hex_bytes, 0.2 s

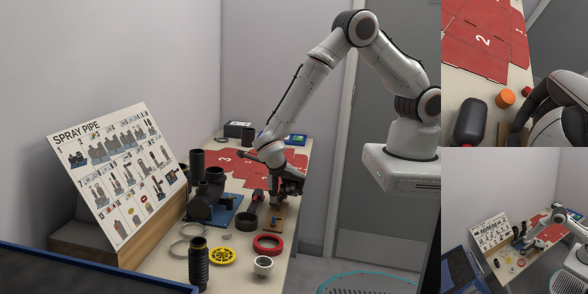R 214 580 1095, 0 100 0, 61 0 79, 0, tips 25 54 154, 26 80 156, 9 62 93, -14 59 83, -31 59 74. Base. Camera 586, 0 32 95, 100 -1 0

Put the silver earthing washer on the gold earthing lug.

7FF7FF799800800800FFF8008008008008008008008137F57FE8117F7800800800800800800
